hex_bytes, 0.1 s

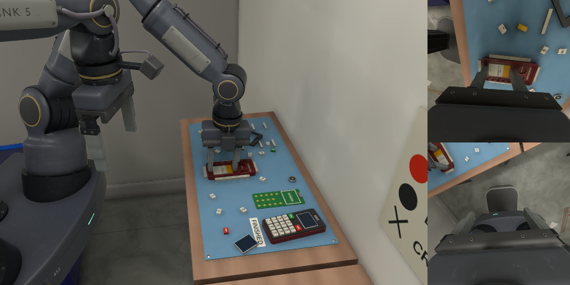R -176 316 470, 0 100 0, -17 0 -99, 110. L 8 513 650, -8 100 -1, 99 9 12, 52. Base. Camera 533, -2 56 83, 100 3 0

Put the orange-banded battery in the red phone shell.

8008008008008008000008008008008008008006D3800800800
